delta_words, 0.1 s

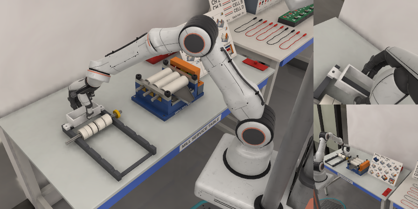R -322 886 1056, -1 100 0, -71 -1 71, 59, tips 21 27 176, 34 107 178, 9 107 178, -14 57 94, -30 55 84. Base. Camera 1762, 0 63 78, 100 0 0

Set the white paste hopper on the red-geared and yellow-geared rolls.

R right 0 tipaway 0t500499500i499500500m500500500r499500500l500500501
